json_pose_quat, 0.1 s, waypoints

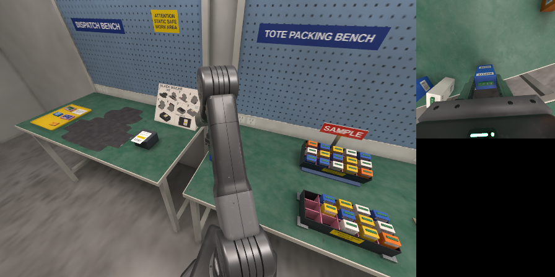R 553 257 76, 0 0 -100, -96 28 0, 45. Base. Camera -89 34 727, 72 29 -64, 38 -93 0
{"arm": {"position": [0.553, 0.257, 0.076], "rotation": [0.002, 0.598, -0.801, -0.001], "gripper": 0.045}, "base": [0.000, 0.000, 0.000]}

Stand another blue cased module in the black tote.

{"arm": {"position": [0.551, 0.251, 0.125], "rotation": [-0.002, 0.597, -0.802, -0.002], "gripper": 0.034}}
